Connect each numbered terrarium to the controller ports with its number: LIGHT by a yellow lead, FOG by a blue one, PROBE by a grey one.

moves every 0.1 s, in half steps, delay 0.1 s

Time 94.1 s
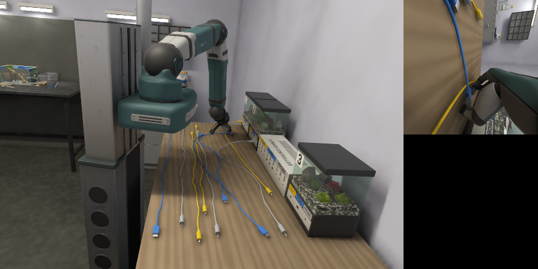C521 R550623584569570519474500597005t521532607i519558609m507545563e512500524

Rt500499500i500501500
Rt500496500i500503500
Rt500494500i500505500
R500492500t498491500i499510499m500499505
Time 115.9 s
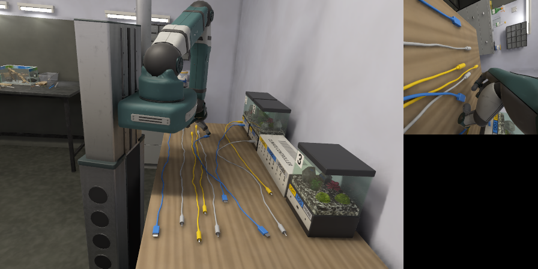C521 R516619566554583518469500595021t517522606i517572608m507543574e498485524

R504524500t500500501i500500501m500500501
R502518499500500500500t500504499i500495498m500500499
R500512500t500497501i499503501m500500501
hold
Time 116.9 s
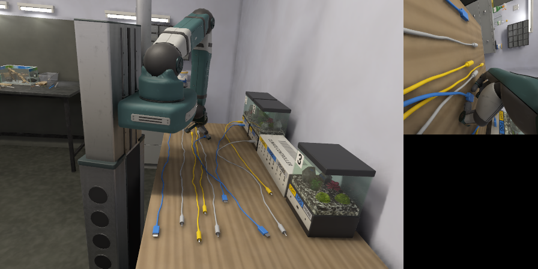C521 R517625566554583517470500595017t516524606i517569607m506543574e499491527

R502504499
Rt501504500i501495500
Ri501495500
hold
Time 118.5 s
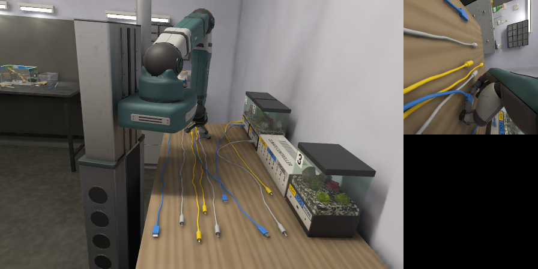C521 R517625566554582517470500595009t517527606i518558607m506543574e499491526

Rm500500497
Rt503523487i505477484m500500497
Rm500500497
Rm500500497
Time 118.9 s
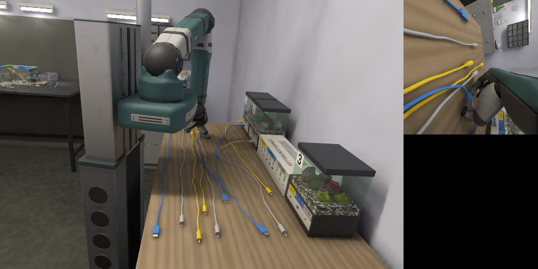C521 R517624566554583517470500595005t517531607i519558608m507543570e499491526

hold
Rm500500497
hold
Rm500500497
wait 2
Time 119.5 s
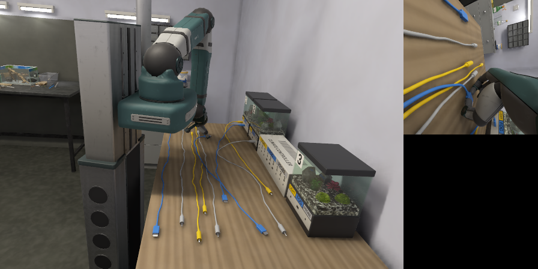C521 R516624566554583517470500595004t518532607i518558609m507543565e499491526

R503500501m500501499
R500492500
R493482492500498500500t502521486i506476481m500501499
R481474483500496500500t500517488i505479484m500501498
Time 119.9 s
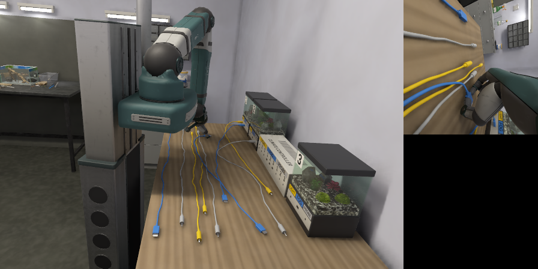C521 R516623566554583517469500595004t520532608i518558609m507544563e498490526

R468476472501494497500t499513491i504482488
R457486460501490497500t498509494i503486491m500501498
R476498461500494496500t498508494
R507510471502500495500m500500501
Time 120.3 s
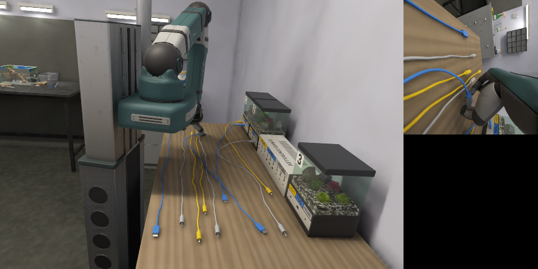C521 R509619559554582520464500593005t520532607i518558609m507545561e495486525

R542518486500508496500
R570520498501514497500
R567516502500514500500
R547510502500510500500t498508494
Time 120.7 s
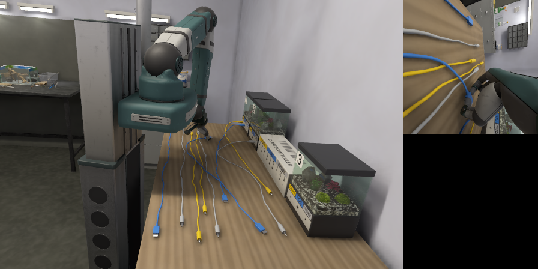C521 R519623557558580517471501596005t519532607i519558609m507545562e501489525

R526506502500506500500t498510493i503484489
Rt498508495i503486491
R504502500
R502500499
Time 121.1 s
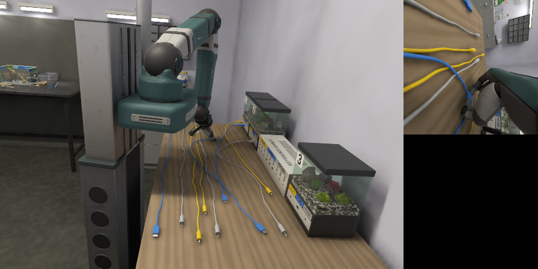C521 R524624557558580515474501597005t518532607i518558609m507545562e505491524

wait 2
Rt499507497i503487492
Rt499503498i501494497
Rt500499500i500501500
Rt500497500i499503500
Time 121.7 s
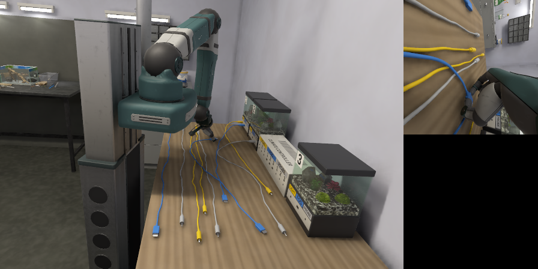C521 R524624557558580515475501597005t518532608i518558609m507545562e505491524

R500492500t500495501i499505500
R499482498t499491500i499511499m500499504
R497470499501498497500t499494500i499509499m500499506
R496466497502496495500t499499499i499505499
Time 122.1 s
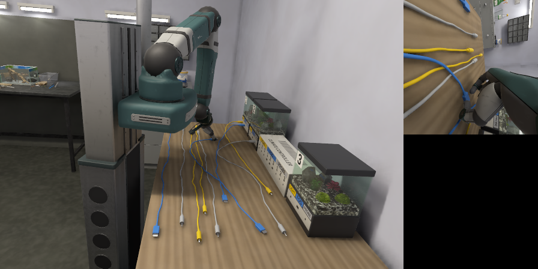C521 R524622557558580515474501597013t518527608i517563609m507545563e505489523

R496474497503494494500t500502499m500500506
R496486497503494494500m500500506
R497496499502496495500t500501499
R500500500i500499500m500500503
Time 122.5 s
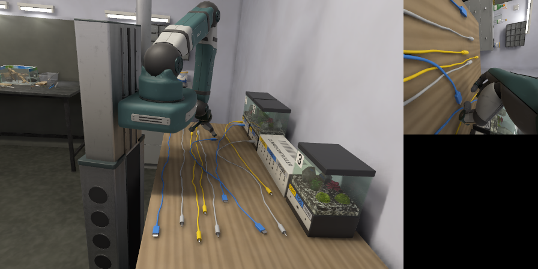C521 R523616557561577519471500596016t517525607i517569608m507544572e503485522

hold
hold
R502512499
R504524500
R505528502500502500500
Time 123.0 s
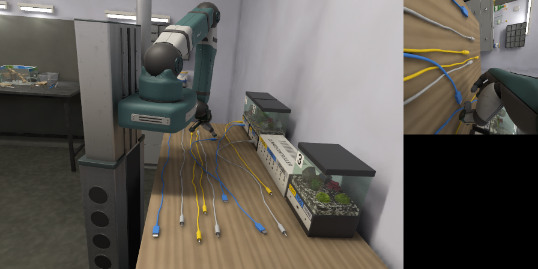C521 R523617557562576519470500596015t517526606i517568608m507544574e503486522

R504528503
R501524502
R500518500
R499512498
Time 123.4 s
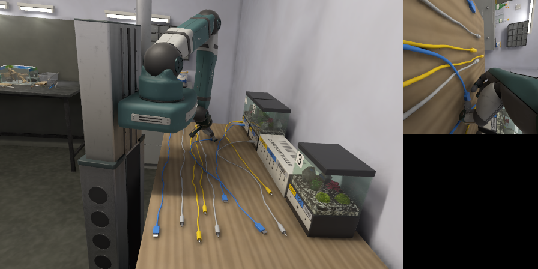C521 R524623557562577518471500596015t517526606i517568608m507544574e505492525

hold
R499504498500500500500
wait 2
Rt501505500i501495500
hold
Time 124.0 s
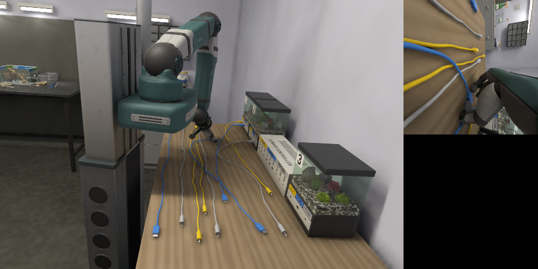C521 R524624557562576519471500596015t517526606i517568608m507544574e505493525

hold
Ri500495500
Ri500495500
Rt500497500
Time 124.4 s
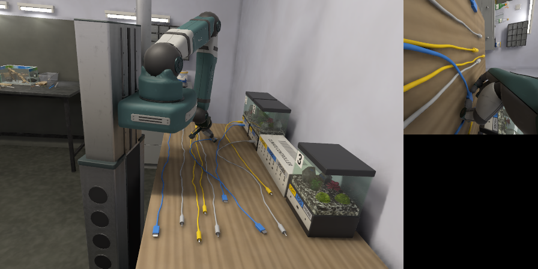C521 R524624558562576519471500596009t517530606i518564608m507544574e505493525

Ri501495500
Ri501495500
hold
Ri500495500
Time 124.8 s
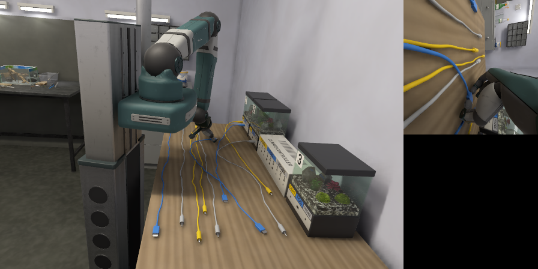C521 R524624558562576519471500596009t517528606i518561607m507544574e505493525

hold
Ri500496501
Ri500496501
Rt500504499i500497499
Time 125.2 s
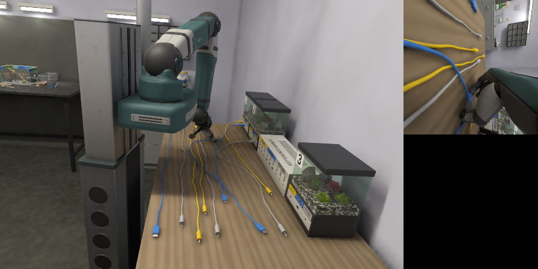C521 R524624558562576519471500596008t517527606i519557607m507544574e505493525

Rt501514495i502489493m500500498
Rt502522490i504482487m500500497
Rt503523488i505479484
Rt502523486i503476482m500500497
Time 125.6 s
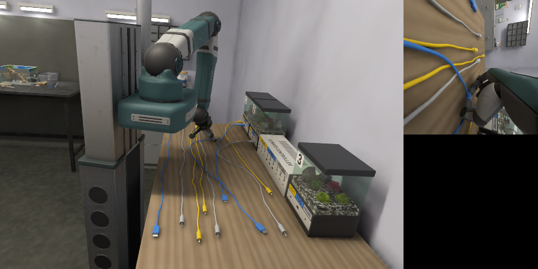C521 R524624558562576519471500596005t518530606i520557608m507544573e505493525

Rt503524485i505476482m500500497
Rm500500497
Rm500500497
R502502499
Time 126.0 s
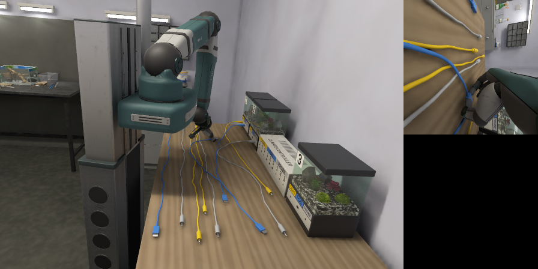C521 R524624557562576519471500596004t517531608i518558609m507544569e505493525

R502492499m500500497
R511478499500502500500
R524464498500506500500t502522485m500500497
R545456495498510501500t501518488i505479485m500500497
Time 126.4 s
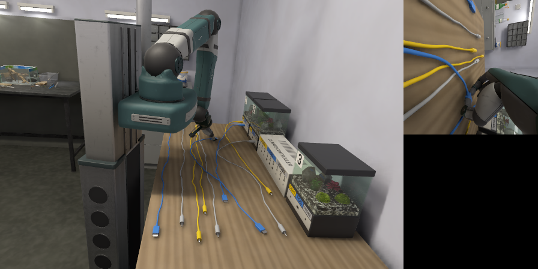C521 R525622557562577518472500596004t519532608i518558609m507544565e505491524

R571452492496516500500t500514491i504482488
R588458490496518500500t499510493i503485491m500501498
R598474487496520500500
R601496488497520502500t500513492i504483489
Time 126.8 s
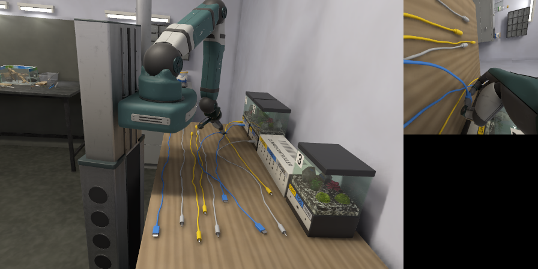C521 R538613556563577510481502598004t519532608i518558609m507544562e510481516

R598518487497518502500t501515490i504481486
R580524488497514502500t501517488i504479484m500500501
R555518492497510502500t501520487i505477483
R531510494t502522485i506475481
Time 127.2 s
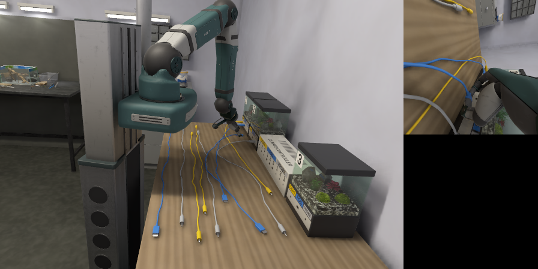C521 R556614554562578501493505600005t518532608i518558609m507545562e519483511

R514504497499502498500t501519488i505478484m500500499
R505502497t500515490i504481487m500501498
Rt499510493i503485490
hold
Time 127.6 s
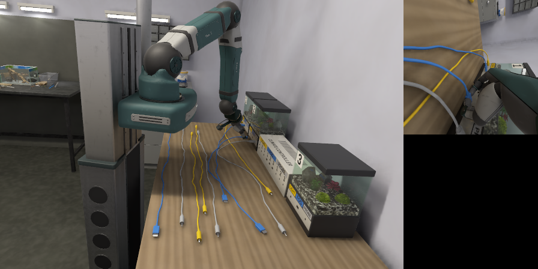C521 R562616553562578497497506600005t518532608i518557609m507545562e521485511

Rm500499501
hold
R500500500499498498500
R504500503496496497500
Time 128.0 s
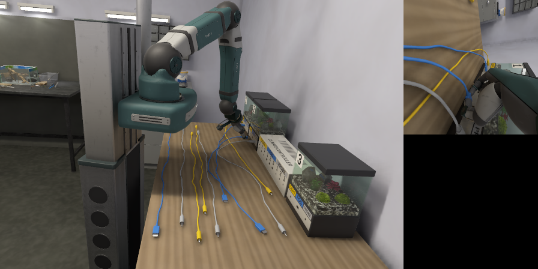C521 R562616553562578497497506600005t518532608i519558609m507545561e521485511

R508500502494494497500
R510498501493494495500
R508498502495494496500
hold
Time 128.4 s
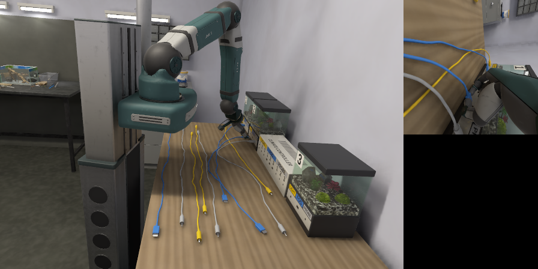C521 R563616553565576497493510599005t518532608i519558609m507545562e521485511

R502500499
hold
hold
R500500500500500500500
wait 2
R503500501503502501500
R506500499504504500500
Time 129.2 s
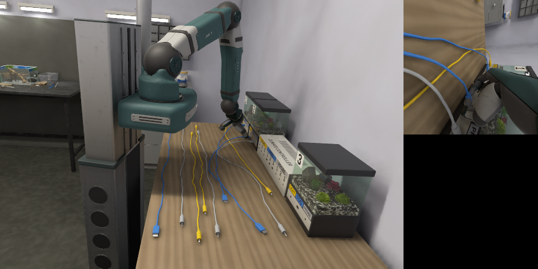C521 R564616553565576497492511599005t518532608i519558609m507545562e522485511

R509500500
R509500500
R510500501
R507500501500502500500
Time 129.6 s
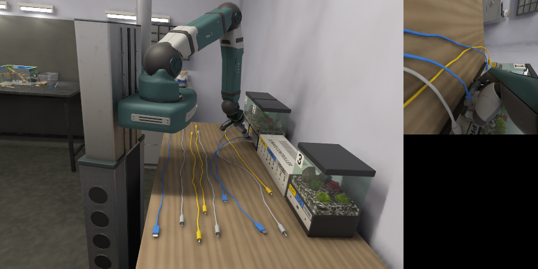C521 R566616553565576497494509599005t518532608i519558609m507545562e522486510

R507498501
Rt500512492i503483488m500500501
Rt500515491i504481486
Rt500517489i504479484
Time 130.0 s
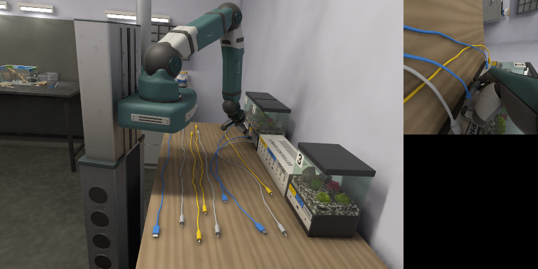C521 R567616553565576496495509599005t518532607i519558609m507545562e523486510

Rt501519488i505477482
Rt501522486i506475480
Rt501523485i506474479
hold
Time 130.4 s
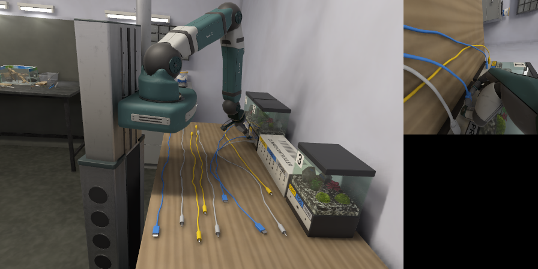C521 R567616553565576497495509599005t519532608i518558609m507545563e523486510

Ri506475479
hold
hold
R504500500502502499500
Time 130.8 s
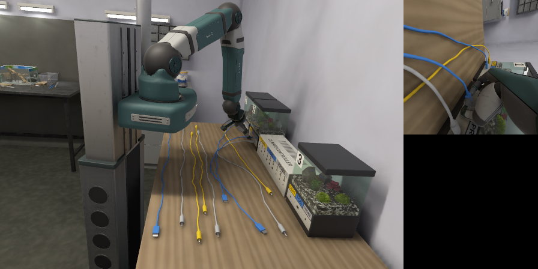C521 R567616553565576496495509599005t519532608i518557609m507545563e523486510

R506500499508504498500
R506500499510504497500
R508502498510504497500
R508500498502502499500
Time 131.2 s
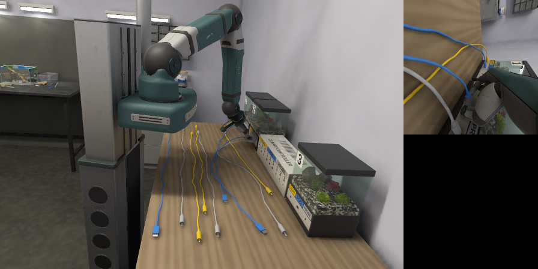C521 R567616554566575499497505600005t519532608i519558609m507545563e523487510

R508500498490498503500
R510500497482494505500
R511502496479494507500
R511502496485496506500
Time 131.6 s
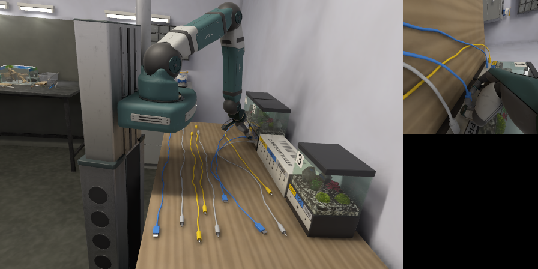C521 R568616553565576495494512599005t520532608i519558609m507545563e523486510

R514502497497500502500
R514502497510506497500
R512500498521510493500
R512502498516508496500
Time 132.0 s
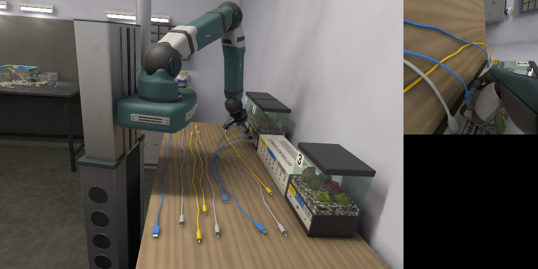C521 R569616553565576495495511599005t520532608i519558609m507545563e523485509

R510502497500502500500
R508502498494498501500t498522485
R503502496
R500502496
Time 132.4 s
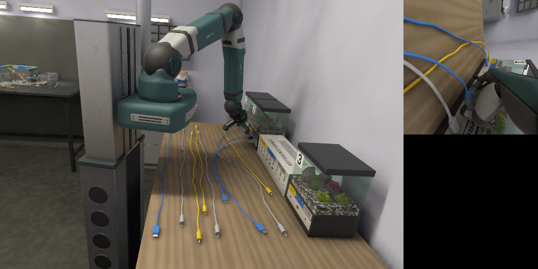C521 R569616553566575496496509599005t520532608i519558609m507545563e524486510

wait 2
R501500497500500500500t499517490i504480486
R499500498t499505498i501493497
R497500499t500499500i500501500
Rt500496500i500503500
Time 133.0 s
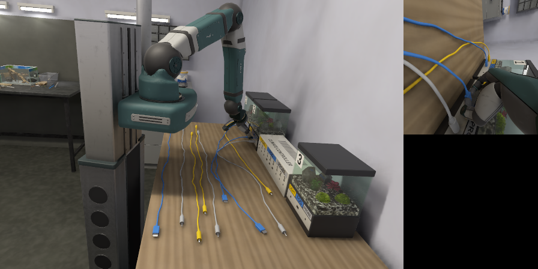C521 R569616553566575496496509599005t520532608i518558609m507545563e523486510

R498498501500500500500t500494500i499507499
R497494504t499493499i499510498m500499505
R494490501500498500500t498496499i499507499m500498507
R488486500t499501499i500503499m500499508
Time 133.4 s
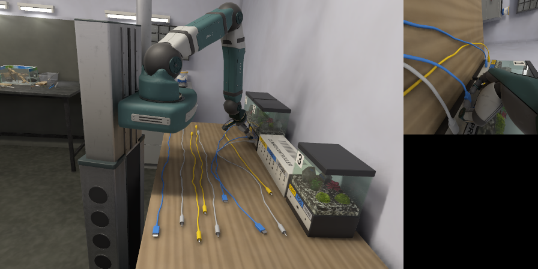C521 R568615554565576496495509599013t519526608i518564609m507545564e523485510

R477476496500496500500t499503499m500500506
R468464492498496501500m500500505
R463462470497502506500i500499500
R464466447494508515500
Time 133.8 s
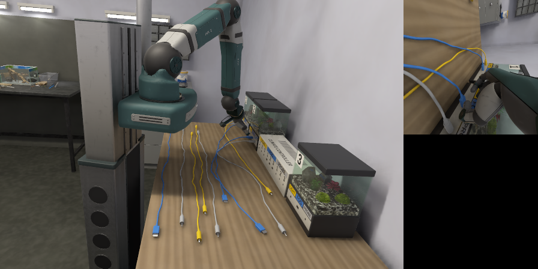C521 R564610553565576498493510599014t518527607i518567608m507543572e520480509

R468478417490518524500
R470490393487526530500
R472492383484532534500
R472488380484536534500
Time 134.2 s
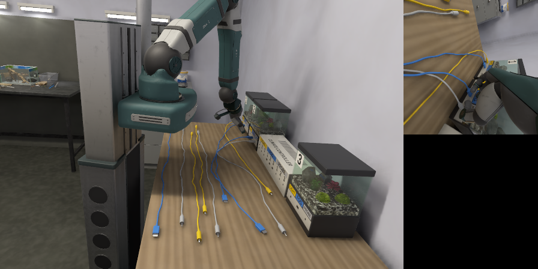C521 R557606540555583488500514599013t518527606i518566608m507543574e517469501

R474480379484538534500
R475474377484542534500
R475472377486544533500
R475472377486548533500
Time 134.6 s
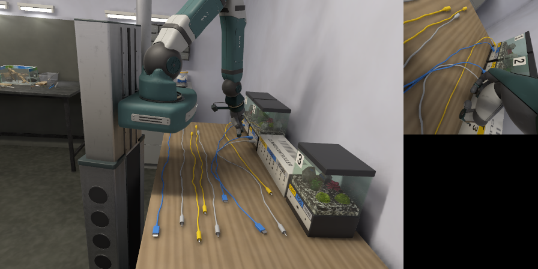C521 R549603514528590468521527594013t518527606i518566608m507543574e516459488

R475472377486550533500
R473470378488552532500
R470470384490554531500
R471472395490550528500
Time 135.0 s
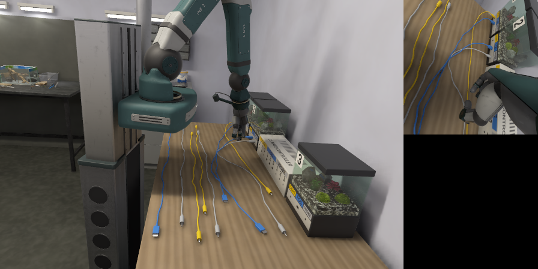C521 R541596486489588455546545576013t518527606i518566608m507543574e514452473

R480480422493538520500
R488488449496526514500
R494494473
R499498489499504503500
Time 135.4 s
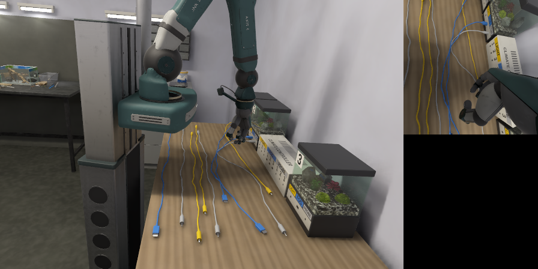C521 R535591469463583458558556559013t518527606i518566608m507543574e512449464

R500500496
hold
hold
hold
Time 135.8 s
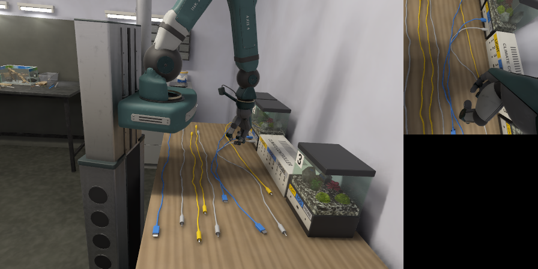C521 R535591468461582458559557557013t518527606i518566608m507543574e512448463

B498500497
B494500490
B487500480
B479501469
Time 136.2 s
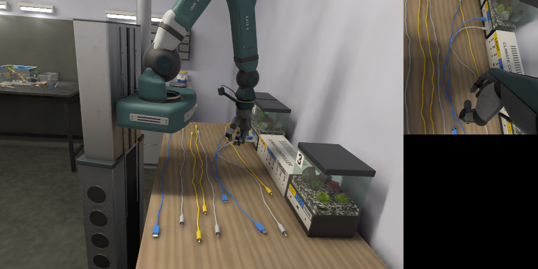C521 R533591467460582459560557556013t518527606i518566608m507543574e511448462

B472501458
R499498498500502500500 B466502449
B461502442
B456503435
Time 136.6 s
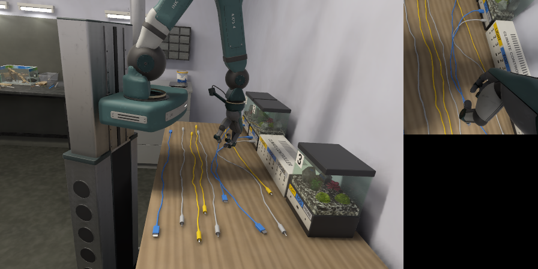C521 R522591459455582465567557547013t518527606i518566608m507543574e501448458

B452503429
B449503424
B447504422
B446504419
